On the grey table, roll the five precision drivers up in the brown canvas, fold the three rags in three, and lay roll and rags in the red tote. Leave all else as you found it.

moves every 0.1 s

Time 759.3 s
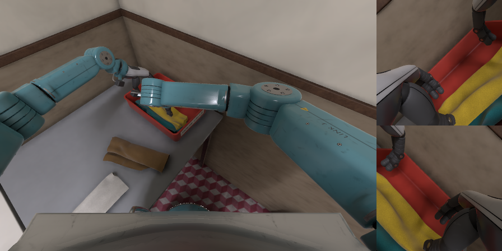C558 R489619343496600504553498585044t515518624i521576625m504577626e547563299 L455619370505600497429502430044t515483624i521424625m504424626e407564291 E500557

R500494499 L500494499
R500490497 L499489496
R499486495500499500500 L498485494500499500500
R499484493500498500500 L497484491500498500500
R499485492500498500500 L497486489500498500500e484491493
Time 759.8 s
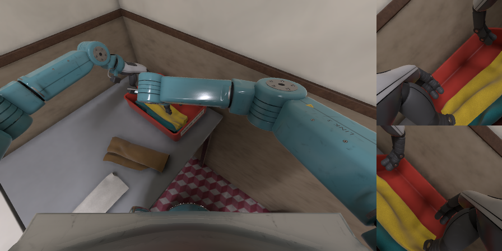C558 R489612341496600504552498586044t515518624i521576625m504577626e549561300 L454612367505600498430502428044t515483624i521424625m504424626e403562289 E500557

R499488490500497500500 L496488486500497500500
R499490489500496499500 L496490485500497500500
R499493491500497499500 L496493487500497500500
R500496494500498500500 L498496491
L499498496
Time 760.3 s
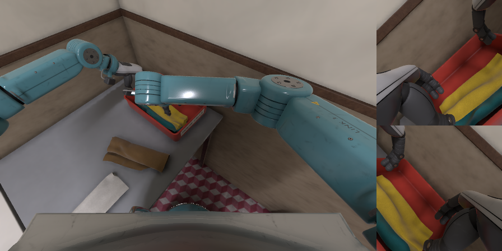C558 R488608337496600505547498588044t515518624i521576625m504577626e551560301 L453608361505600498434502425044t515483624i521424625m504424626e396559284 E500557

hold
R499500500
L499500500500499500500
L500500500
hold
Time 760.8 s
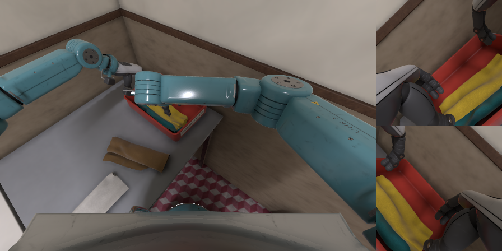C558 R488608337496600504547498588044t515518624i521576625m504577626e551560301 L453608361505600498434502425044t515483624i521424625m504424626e395559284 E500557

B500500501
B497500506
B492500517
B487500530
B482500542
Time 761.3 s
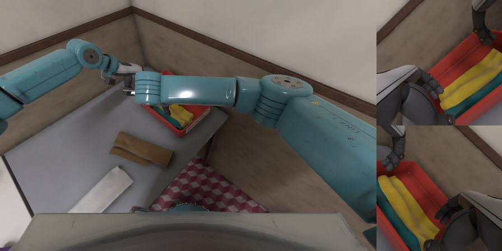C558 R488608336496600504547498588044t515518624i521576625m504577626e552560301 L453608361505600498434502425044t515483624i521424625m504424626e396559287 E500557

B477500552
B473499561
B470499568
B468499573
B467498575
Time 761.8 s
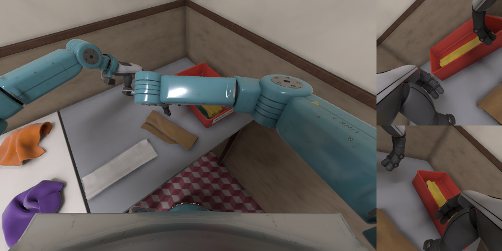C558 R488608336496600504547498588044t515518624i521576625m504577626e553560301 L453608361505600498434502425044t515483624i521424625m504424626e398559289 E500557

B468498575
B469498572
B471499568
B473499561
B477500552
